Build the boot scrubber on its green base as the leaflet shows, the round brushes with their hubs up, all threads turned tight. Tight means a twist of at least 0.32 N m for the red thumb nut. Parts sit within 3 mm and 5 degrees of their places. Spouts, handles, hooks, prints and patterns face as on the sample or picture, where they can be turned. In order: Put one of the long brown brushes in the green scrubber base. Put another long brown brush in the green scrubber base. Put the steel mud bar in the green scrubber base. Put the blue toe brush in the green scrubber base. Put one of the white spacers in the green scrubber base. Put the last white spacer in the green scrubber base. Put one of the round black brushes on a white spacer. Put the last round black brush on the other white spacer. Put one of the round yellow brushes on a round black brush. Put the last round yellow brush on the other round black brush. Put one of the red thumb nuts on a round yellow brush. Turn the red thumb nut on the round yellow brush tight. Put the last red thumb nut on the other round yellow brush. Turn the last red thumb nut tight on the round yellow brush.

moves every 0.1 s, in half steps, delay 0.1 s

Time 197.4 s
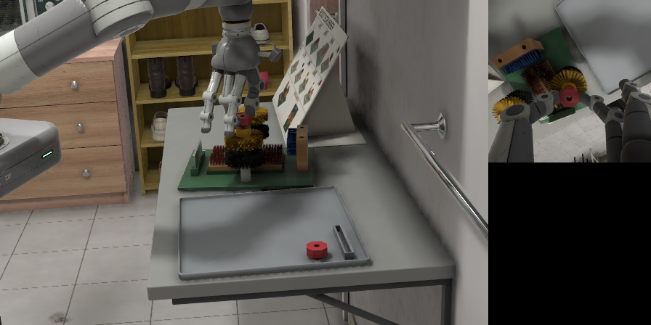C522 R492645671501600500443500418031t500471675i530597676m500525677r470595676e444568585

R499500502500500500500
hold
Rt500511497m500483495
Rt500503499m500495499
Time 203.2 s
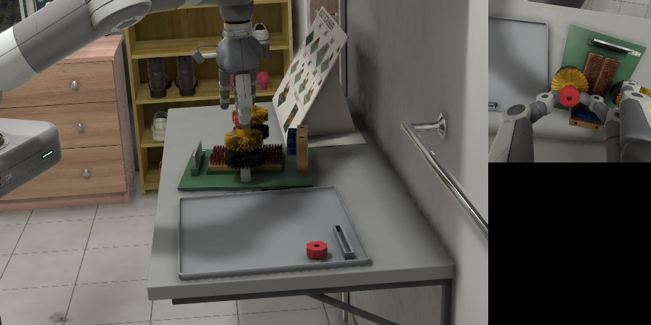C522 R492645672500600500497500600031t500471676i530603673m500525678r470603673e443565587

R498500499500594500500
R498498499500594500500e501502498
R498498499500594500500
R498500499500594500500e501504498
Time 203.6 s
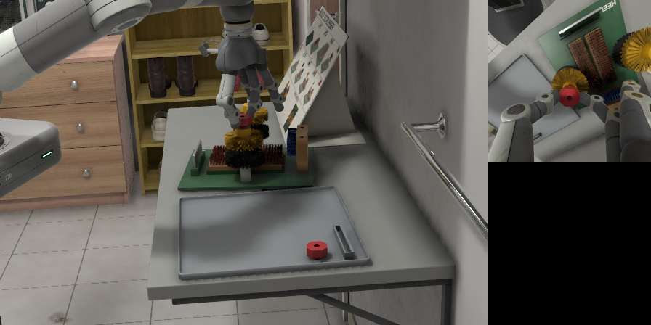C522 R492645671500600500564500577031t500471676i530603673m500525678r470600675e443566586

R497500501500596500500
R497498501500594500500e503504499
R497498501500594500500
R499500502502594501500
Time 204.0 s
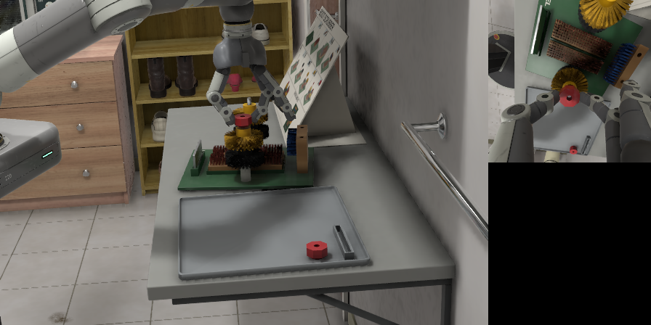C522 R492645671500600500599500514031t500471676i530603673m500526678r470600675e444566586

R499500502502594501500e501504498
R499498502500594500500e503508497
R499498502500594500500
R499500502500594500500
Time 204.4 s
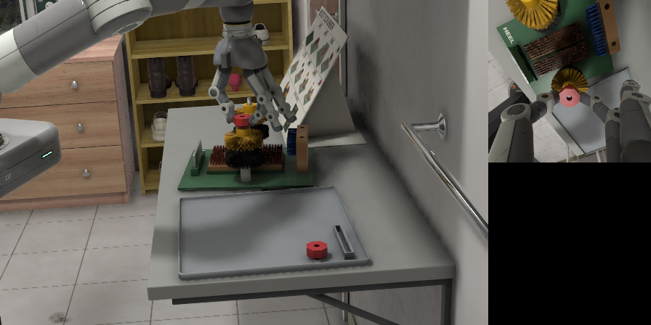C522 R492645671500600500583500445031t500471676i530603674m500525678r470600675e444567585

R499500502500594500500e501504498
R499498502500594500500
R500498500500594500500e502506496
R502500501500594500500
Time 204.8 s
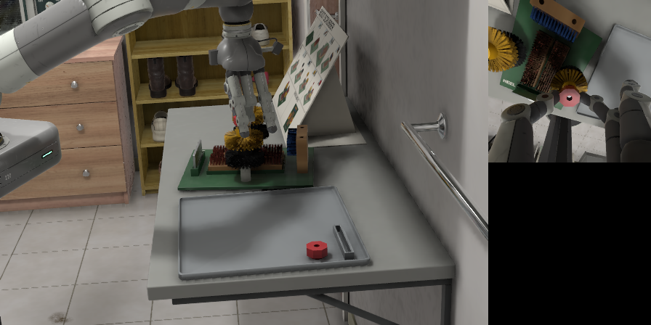C522 R492646671500600500525500403031t500471675i530603674m500526678r470600675e444567585

R502500501502594501500e502506496
R500498500501586498500
R500498500501570498500e501504498
R502500501500546500500
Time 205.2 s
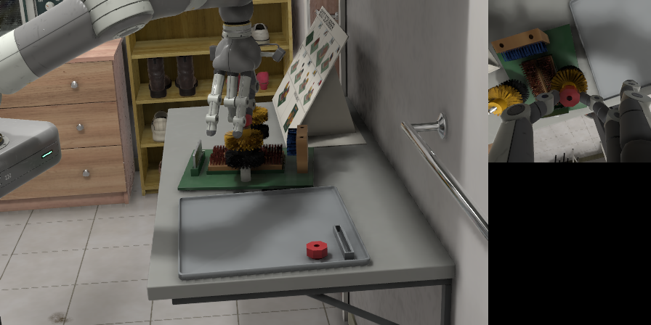C522 R492646671500600500457500410031t500471676i530603674m500526678r470600675e444568585

R502498501500520500500
hold
hold
Rt500513496i500505497m500478493
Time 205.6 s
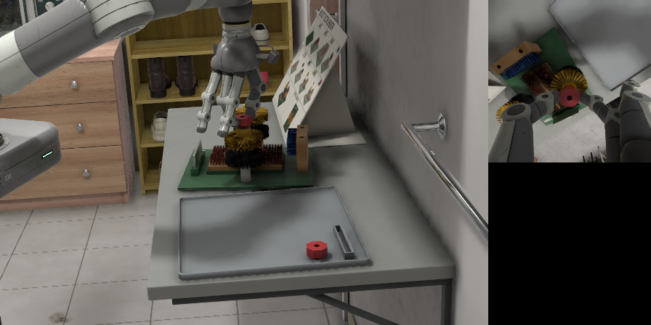C522 R492646671500600500438500421031t500471675i530603674m500526678r470600675e444568585

Rt500505499i500502499m500491498
R503500499502486501500t500499500i500501500m500501500
R503500499502466501500t500498500i500498501m500502500
R503500499500440500500t500497500m500502500e500500500
R500500500500418500500t500496500m500503500
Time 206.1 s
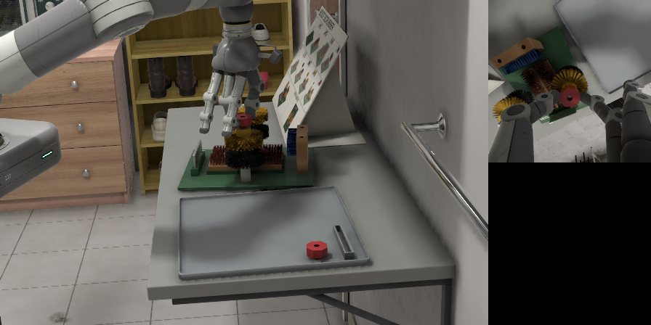C522 R492645671500600501449500414035t500470676i530603673m500528679r470600675e444568585

R499500502500408500500t500493500i500510494m500506499r500511493e500498500
R498498499500406500500t500494500i500514491m500506499r500518488
R498500499500404500500t500497500i500516488m500503500r500519487e499498502
R500500500500406500500i500512490r500514489
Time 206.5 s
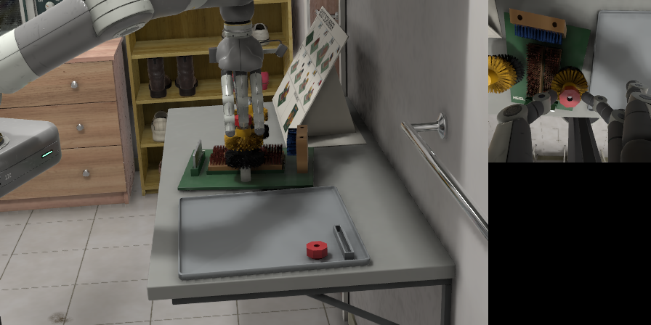C522 R492645671500600500513500401047t500464676i530610669m500534678r470608669e444567585

R500500500500406500500i500509492r500508493e499498502
R500498500500406500500m500499500r500505496
R500500500500406500500r500503497e500498500
R500500500500406500500i500506494
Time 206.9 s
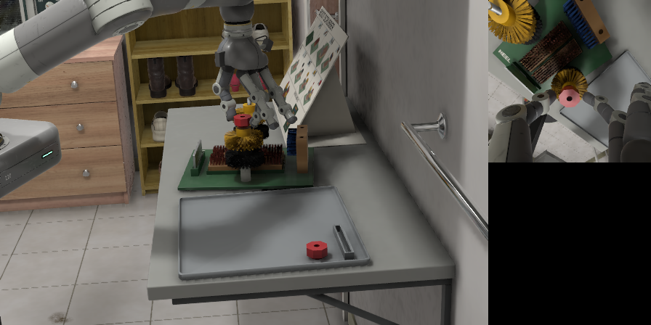C522 R492645671500600500576500435048t500463676i530618663m500535678r470623658e444567586

R498500499500406500500e501500503
R498498499500406500500i500503497r500505496
R501500498500408500500r500505496e499498502
R500500500500406500500i500503497
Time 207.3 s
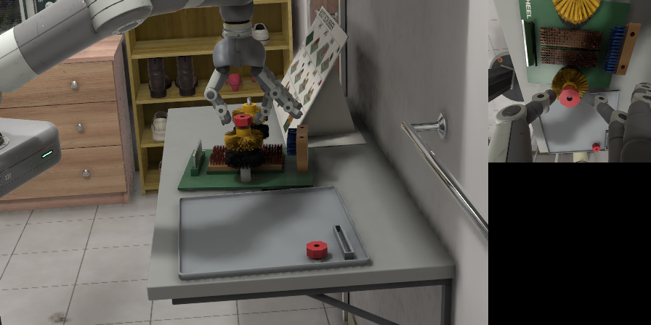C522 R492645672500600500600500503048t500463676i530618662m500534678r470620661e444566586

R500500500500406500500i500504497e501500503
R500498500500406500500
R501498498500406500500e500500500
R500500500500406500500i500505496
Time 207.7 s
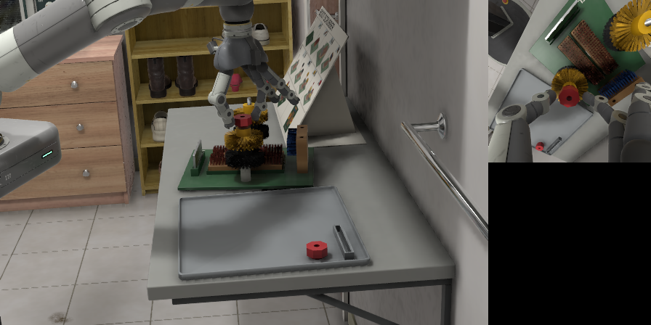C522 R492645672500600500573500568048t500463676i530619662m500534678r470625657e443565586

R500500500500406500500i500505496e499498502
R500498500498406499500
R500498500498408499500e500500500
R498500499500408500500i500502498
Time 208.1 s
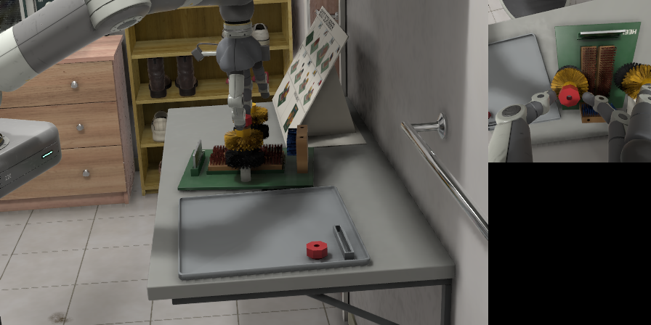C522 R492645671500600500509500600048t500463676i530623658m500534678r470625657e443565587

R501500498500406500500
R500498500500406500500e500500500
R499498502500406500500
R501502498500406500500e501502498
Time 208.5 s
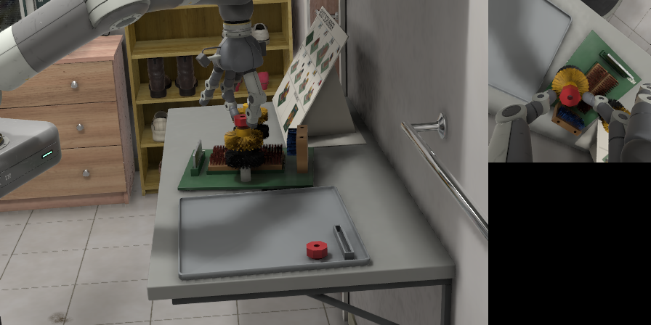C522 R492645672500600500440500580048t500463676i530623659m500534678r470625657e443565586

R501500498500406500500
R500500500500406500500e500500500
R499498502500414500500
R500500500500432500500e500500500
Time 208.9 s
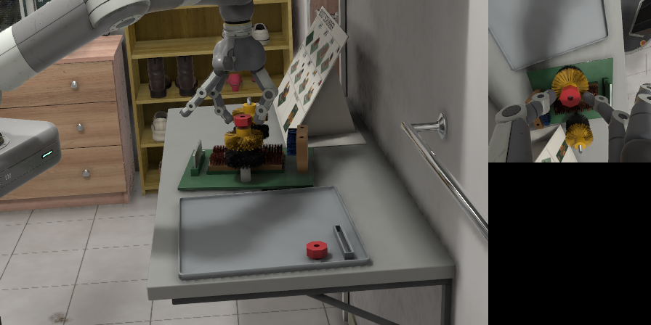C522 R492645671500600500402500520048t500463676i530623659m500534678r470625657e443565586

R500500500500456500500
R500500500500480500500
hold
hold
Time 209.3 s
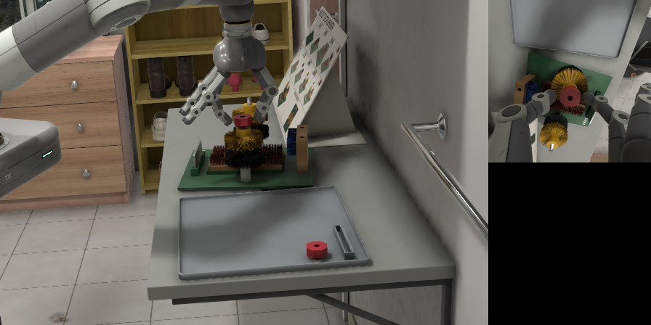C522 R492645671500600500401500483048t500463676i530623659m500534678r470625657e443565586

Rt500504500i500502498m500496500
Rt500511500m500489500
Rt500505499i500501499m500493498r500499501
R498500499500504500500t500502500i500503497m500497500r500500499
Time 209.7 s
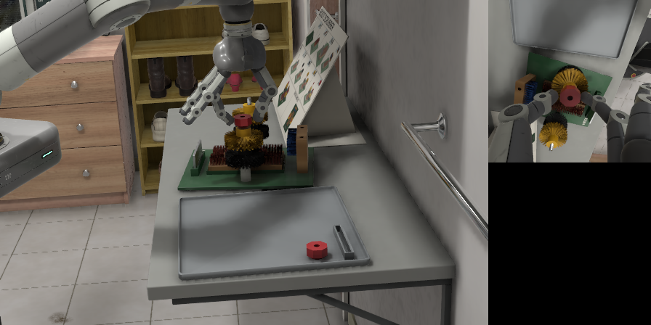C522 R492645671500600500401500484037t500468676i530622660m500529679r470625657e443565586

R500500500500516500500t500501500i500503497m500497499
R500498500498532499500t500508498i500501499m500487497r500498502e500502500
R497498501498558499500t500515496i500497502m500477493r500497503
R499500502500582500500t500518494i500494505m500473489r500494505
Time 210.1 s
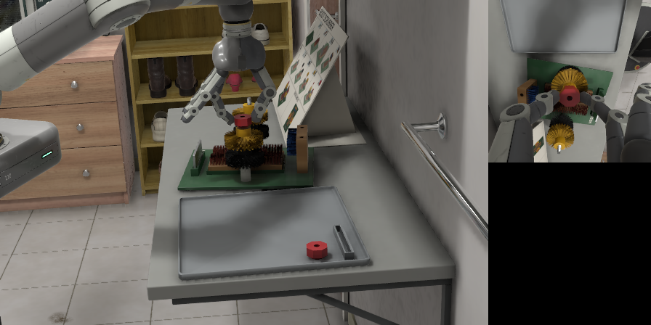C522 R492645671500600500400500502033t500470676i530621661m500527678r470620661e443565586

R500500500500592500500i500493506m500474490r500492506e503502499
R500498500500592500500t500518494i500495504m500474490r500492506
R500498500500594500500i500495503r500494505e501502498
R500498500501594498500i500496503r500493505
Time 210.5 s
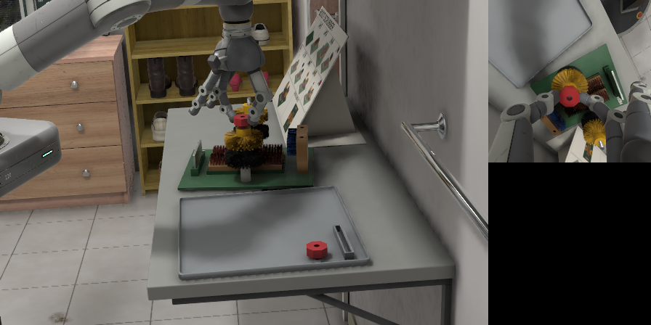C522 R492645671500600499425500566031t500471675i530612667m500526678r470612667e443564587

R500498500500592500500r500496503e499502497
R500498500500592500500
R500500500500594500500e500502500
R500500500500594500500
